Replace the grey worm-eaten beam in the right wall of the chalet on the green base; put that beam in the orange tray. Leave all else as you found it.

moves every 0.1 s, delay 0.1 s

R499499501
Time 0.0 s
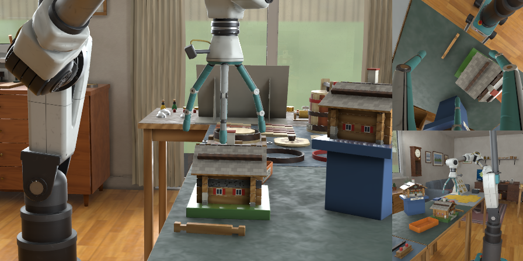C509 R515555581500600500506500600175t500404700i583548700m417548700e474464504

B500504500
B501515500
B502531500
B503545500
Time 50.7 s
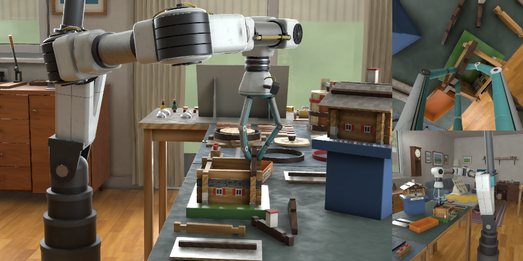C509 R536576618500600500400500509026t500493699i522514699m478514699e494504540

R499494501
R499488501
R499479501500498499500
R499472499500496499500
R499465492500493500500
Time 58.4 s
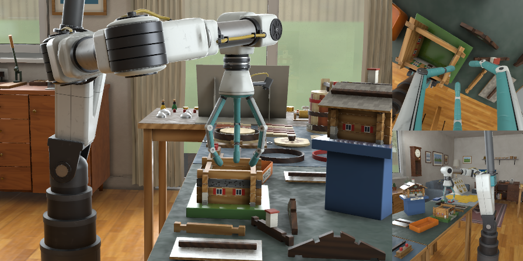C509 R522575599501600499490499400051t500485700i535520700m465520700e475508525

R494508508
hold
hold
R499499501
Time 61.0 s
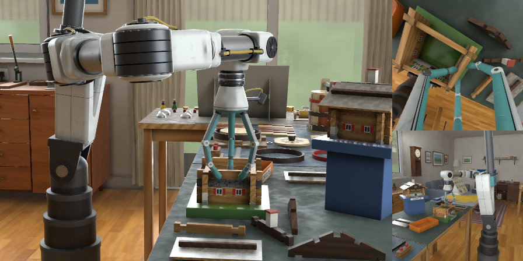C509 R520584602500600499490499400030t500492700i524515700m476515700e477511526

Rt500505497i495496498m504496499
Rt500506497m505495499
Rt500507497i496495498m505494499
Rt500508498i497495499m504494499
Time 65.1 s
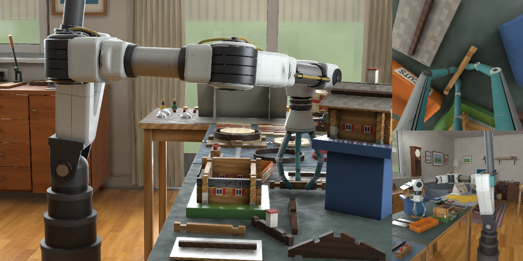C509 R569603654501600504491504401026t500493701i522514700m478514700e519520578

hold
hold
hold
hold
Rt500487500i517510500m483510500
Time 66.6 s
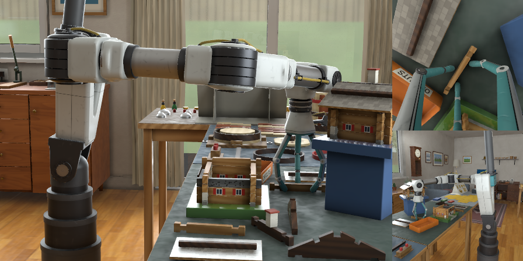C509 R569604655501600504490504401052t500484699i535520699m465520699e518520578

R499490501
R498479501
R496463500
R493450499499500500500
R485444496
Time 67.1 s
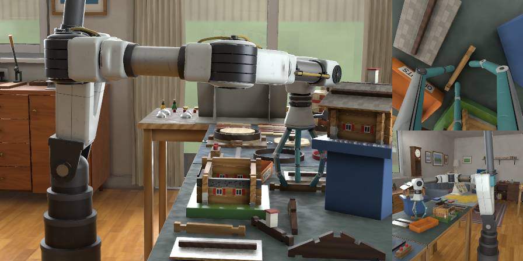C509 R569599655501600504491504401052t500484699i535520699m465520699e518518578

R476444493
R465453489498500500500
R455463485
R445475482498500501500e483483468
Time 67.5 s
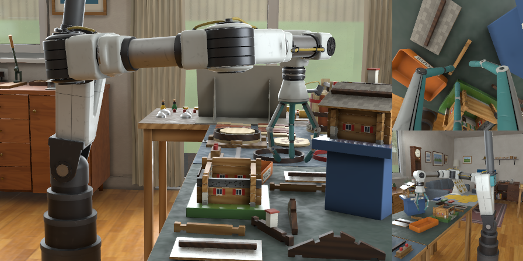C509 R562582652502600503491503401052t500484699i535520699m465520699e516509573

R437484479498500501500
R432491477
R432495477498500502500
R438498479
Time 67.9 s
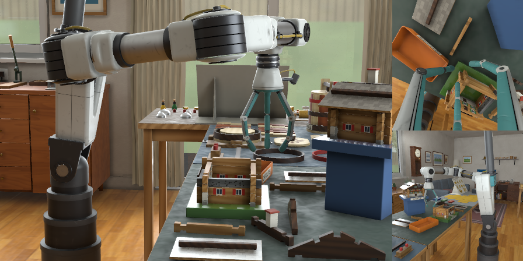C509 R541575644502600501490501400052t500484699i535520699m465520699e508504559

R448500483
R462503488499500501500
R476506493
R487506497
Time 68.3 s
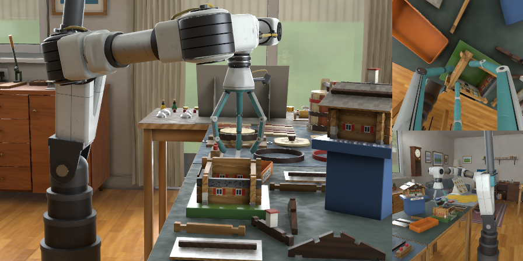C509 R526576639501600500491500400052t500484699i535520699m465520699e504504553

hold
hold
hold
hold
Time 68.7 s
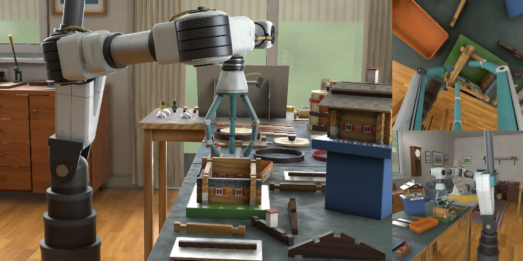C509 R523577637500600500490500400052t500484699i535520699m465520699e504505551

hold
R500507501
R500514501499499500500
R500517500
R500514501
R500509501500500500500
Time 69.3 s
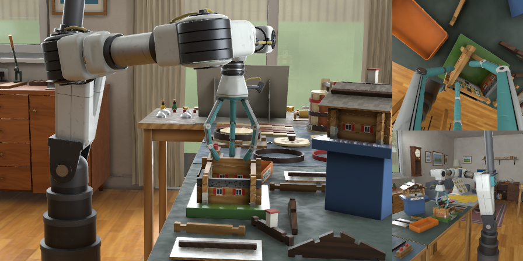C509 R523581637500600499491499400052t500484699i535520699m465520699e504507552

R499504501
hold
hold
hold
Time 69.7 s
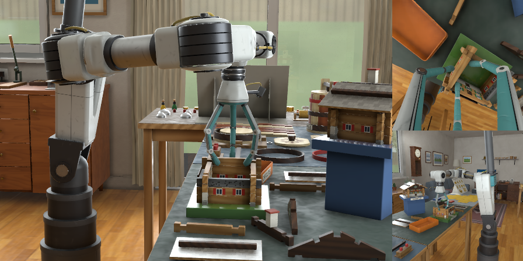C509 R523583637500600499491499400052t500484699i535520699m465520699e504508552

Rt500510500i488493500m512494500
hold
Rt500507500
Ri496498500m503498500
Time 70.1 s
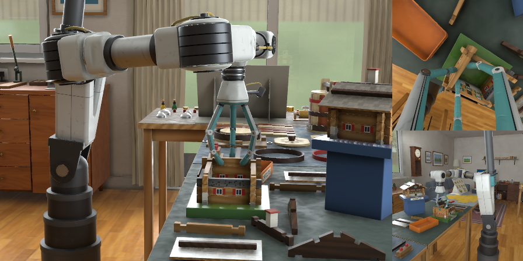C509 R523583637500600499491499400031t500492700i525515699m475515699e504508551

Rt500503500i496497500m503497500
Rt500504499i495496500m504495500
Rt500506499i495495500m505494500
Rt500507498i496494499m504494500
Rt500508497i498494498m503494499
Rt500509496i500494497m502494498
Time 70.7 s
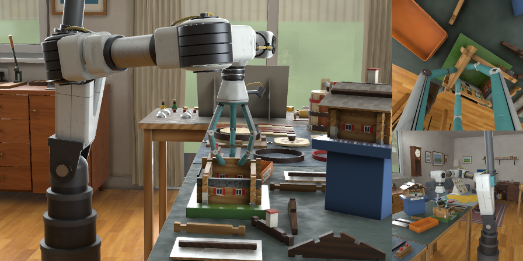C509 R523583637500600499491499400026t500493700i522514700m478514700e504508551

hold
hold
hold
hold
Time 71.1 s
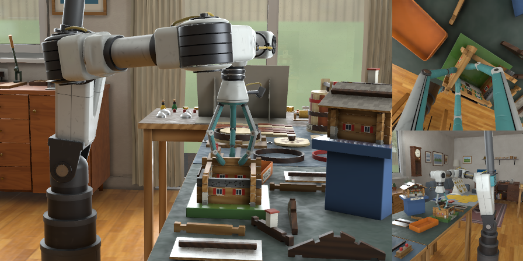C509 R523583637500600499491499400026t500493700i522514698m478513699e504508551

R499495501e498495499
R499490501
R499483503500502500500
R497479506500505500500
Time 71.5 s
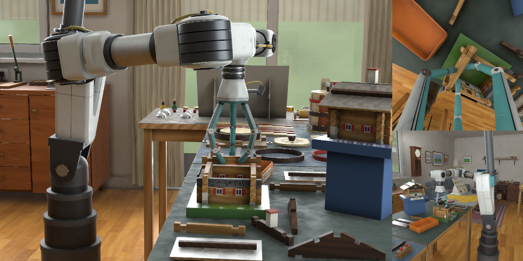C509 R523582637500600499491499400026t500493700i522513698m478514699e504507552

R493479517500511500500
R488483529500518500500
R484492540500526499500
R481501545500532499500
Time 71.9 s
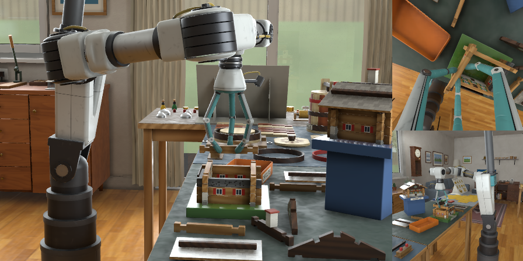C509 R521576643500600500478500403026t500493700i522513698m478514699e506503555

R481508546500536499500
R481512544500538500500e519496538
R483514542500539500500
R483515539500539500500
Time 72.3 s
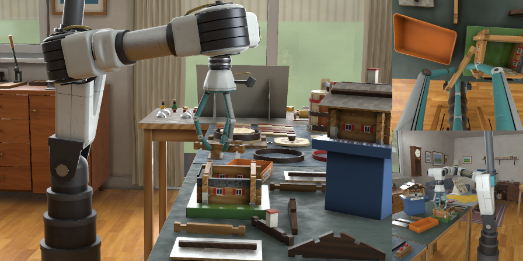C509 R515579657500600499442499419026t500493700i522513698m478514699e513501568

R484515539501538499500
R484515538501538499500
R483517539501538499500
R483519540501539499500
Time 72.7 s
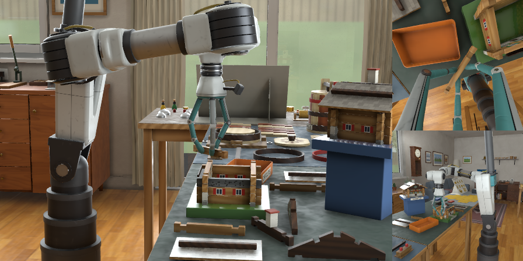C509 R510584669501600499413500450026t500493700i522513698m478514699e518501581

R482523541501538499500
R483526541501537499500
R485529536501531499500
R488530528501525500500e505513532
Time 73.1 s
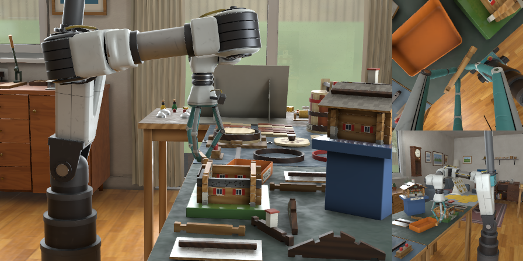C509 R505591682501600499401501490026t500493700i522513698m478514699e521503595

R492526518501516500500e503512520
R495520510501510500500
hold
R498505502500502500500
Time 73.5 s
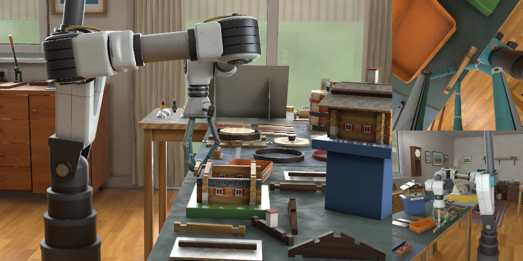C509 R502600688501600500400501508026t500493700i522513698m478514699e523507604

hold
hold
hold
R499504500501500499500
R499509500502500498500
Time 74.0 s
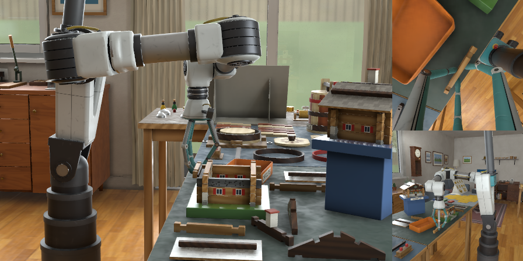C509 R502601688501600500400501509026t500493700i522513698m478514699e523508605

R499511500
R499509501
hold
hold
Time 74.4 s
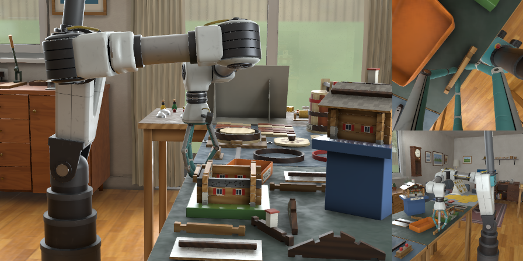C509 R502604688503600501400503509026t500493700i522513698m478514699e523509604

hold
hold
Rt500487500i516510500m483510500
Rt500490498i517510500
Rt500490498i517510500m483510500
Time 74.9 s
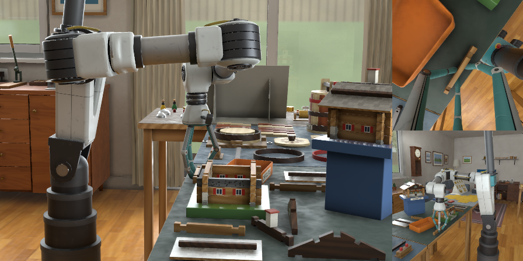C509 R502604688503600501400503509032t500491699i525514698m475515699e523510604

Rt500497500i505503500m495503499
Rt500501502i498498501m502498500
Ri495497501m505497500
Rt500503501i496497501
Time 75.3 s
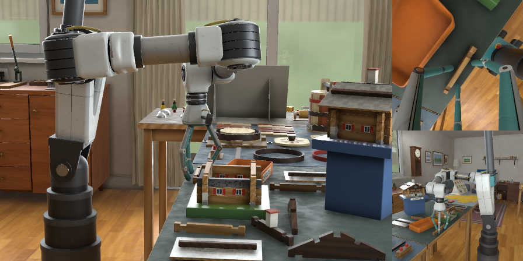C509 R502604688503600501400503509060t500482699i539523699m461523699e523510604

Rm502499500
Rm501499500
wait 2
R499491500
R500482500
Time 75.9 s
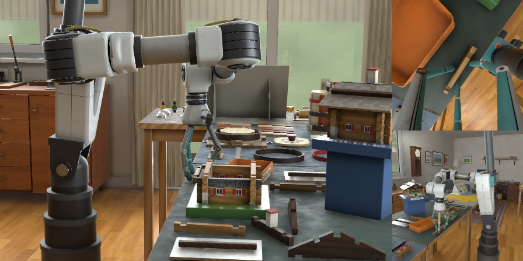C509 R502604688503600501400503509052t500485700i535520700m465520699e523510604

R500468497
R502459492
R504454483
R507455472
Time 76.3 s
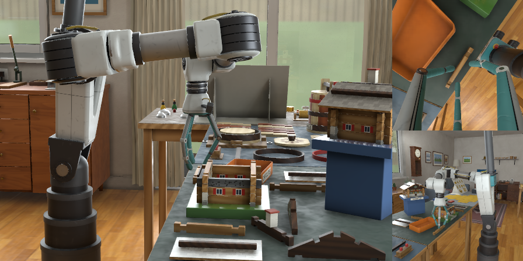C509 R503594686503600501400503509052t500485700i535520700m465520699e522505602

R510460459499500501500
R513465449
R515473440
R516479436499500501500
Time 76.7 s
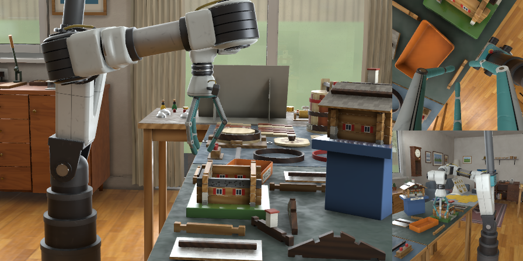C509 R507582673502600501400502509052t500485700i535520700m465520699e519499588

R516484433e470498429
R517488432e466502431
R518489432499500501500e462502434
R517491432
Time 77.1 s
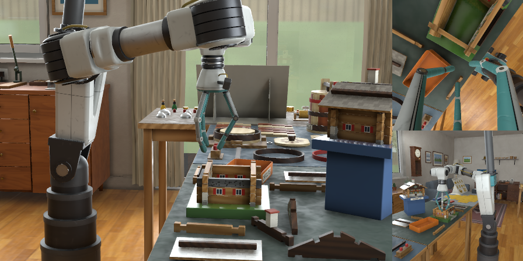C509 R513576648501600501400501509051t500485700i535520700m465520699e507498559

R517492433499500501500
R516494436
R514499443
R511504454
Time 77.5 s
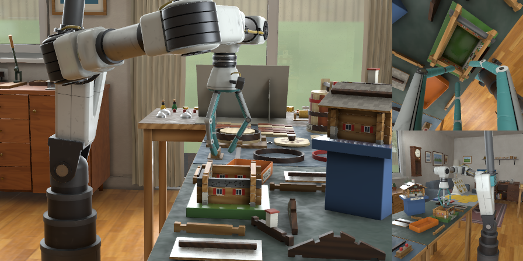C509 R519575629500600501400500509051t500485700i535520700m465520699e497500545

R507509469498500500500
R504511483
hold
R500504499
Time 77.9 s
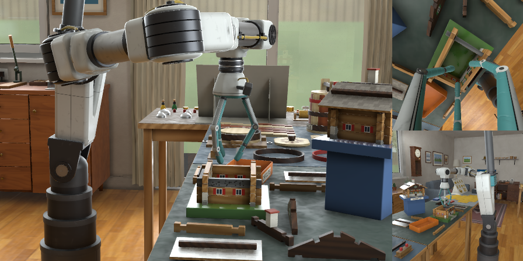C509 R521578619500600500400500509051t500485700i535520700m465520699e490503537

hold
R499500501500500500500
hold
hold
Rt500523493i524514500m476514500
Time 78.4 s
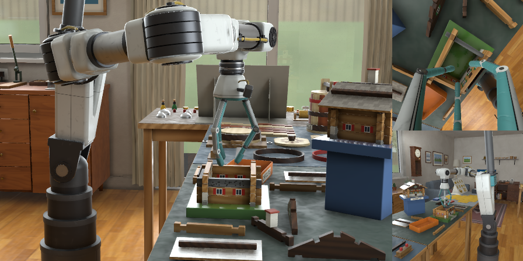C509 R521578619500600500400500509051t500485700i535520700m465520699e490504536

Rt500525491i522513500m478513500
Rt500523491i524514498m476514498
Rt500513495i524514496m476514496
Ri520512496m480511496
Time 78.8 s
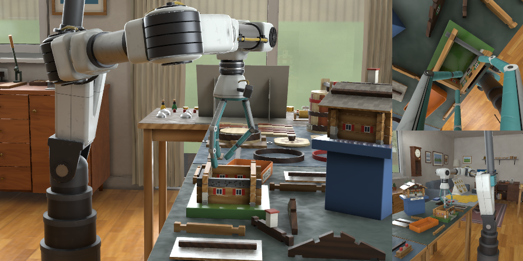C509 R521578619500600500400500509097t500514690i566538698m434538698e489504536

Ri515509497m485509497
Ri511506498m489506498
Ri509505499m492505499
Ri508505499m492505499
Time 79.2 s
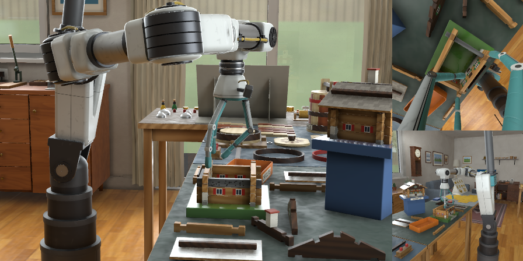C509 R521578619500600500400500509126t500517689i583548695m417548695e489504536

Ri508505498m492505498
Ri509505497m492504498
Ri509505497m492504498
Ri508504497m492504497
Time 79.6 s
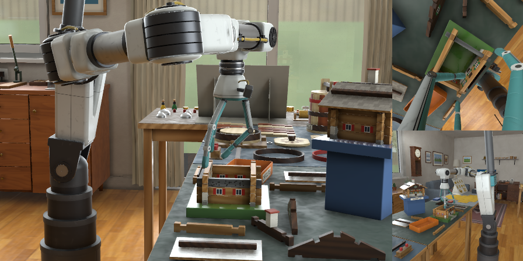C509 R521578619500600500400500509143t500517689i594555693m407554693e489504536

Ri507504497m492505497
Ri506503498m493504497
Ri504503498
Rm498501499
hold
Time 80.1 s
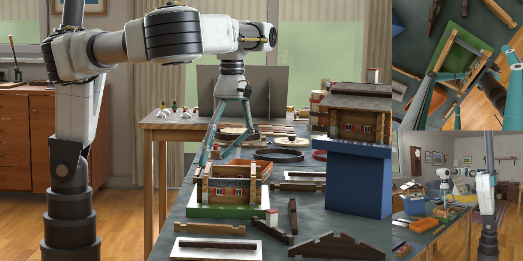C509 R521578619500600500400500509160t500517689i605561688m395560689e489504536

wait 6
R499507502
R498515502
R498520502e500507499
R498520502
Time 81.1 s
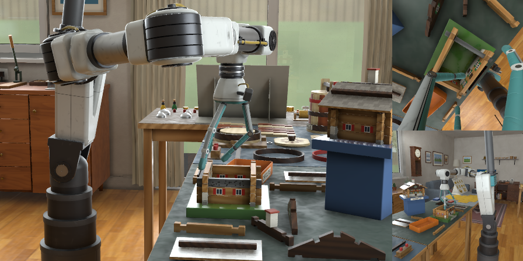C509 R521581619500600500400500509160t500517689i605561688m395560689e490505536

R499515502
R499510501
hold
R499502501
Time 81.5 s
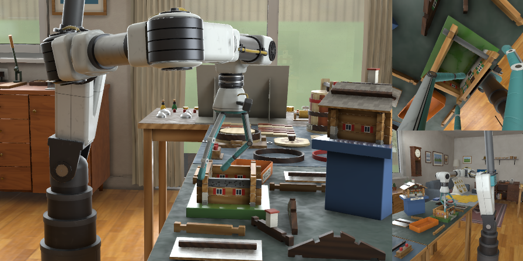C509 R521587619500600500400500509160t500517689i605561688m395560689e490506537

R499500501
hold
hold
Ri494496504m507496505
Ri489493506m511494506
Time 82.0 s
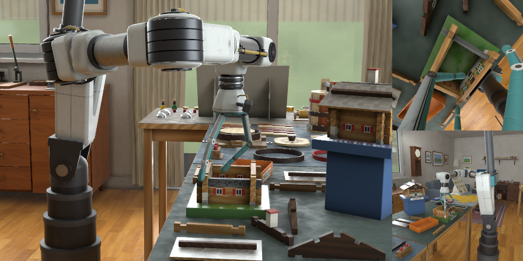C509 R521587619500600500400500509160t500517689i604561688m396560689e490507537

Ri490494506
hold
Ri494497504m506497503
Ri491496504m508496504
Ri488495505m511496505
Ri486495506m513496506
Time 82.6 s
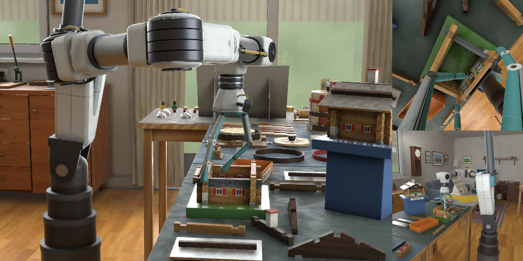C509 R521587619500600500400500509146t500517689i596554694m404554694e490507537

R500499501500500500500i484495507m516496507
Ri483496507m518496508
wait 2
R499495501
R499490501
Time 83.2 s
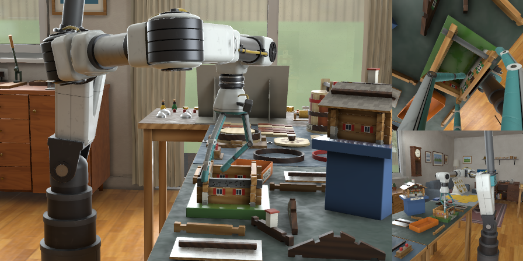C509 R521587619500600500400500509145t500517689i595554694m404554695e490507537

R500481500
R501474497
R507470486
R515471474
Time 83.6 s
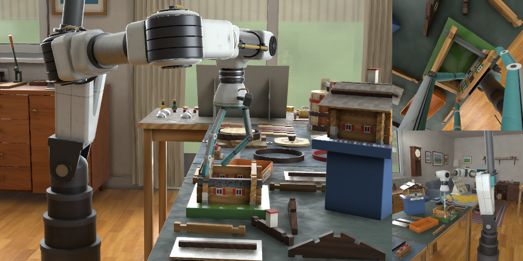C509 R521582619500600500400500509144t500517689i595553694m405553695e490505536

R523479459
R530489448
R534497441e473507480
R538501439499500500500e477505484
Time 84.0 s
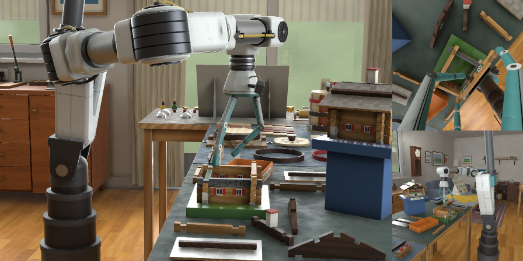C509 R528575607500600500400500509144t500517689i595553694m405553695e483504531

R542503441
R546503445
R551505451
R556504456499500499500
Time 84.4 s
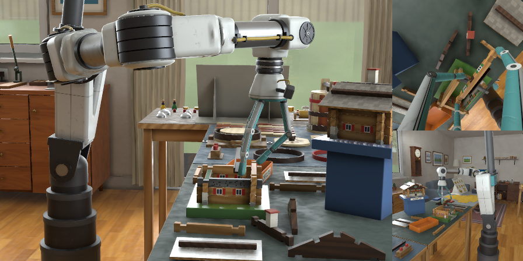C509 R542576588499600500400499509144t500517689i596553694m405553695e478506527

R560505461
R561505466
R557512471
R551520476e528507521
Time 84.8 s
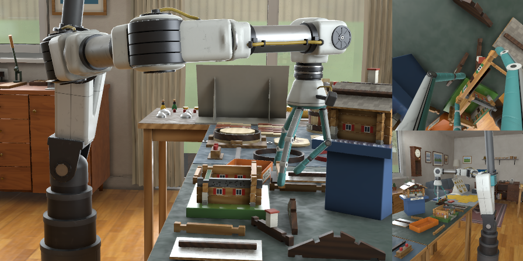C509 R561578575499600500400499509144t500517689i596553694m405553695e484507531

R541532481
R532541486
R521545491
R512543495
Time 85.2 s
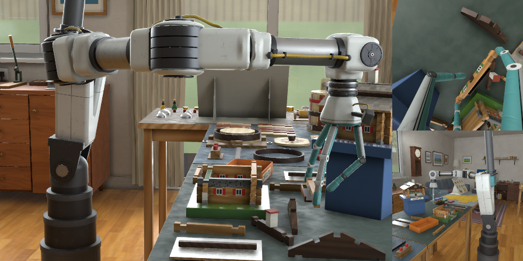C509 R576587568499600500400499509144t500517689i596553694m405553695e492510538

R505535497
R502525499
R500513501
hold
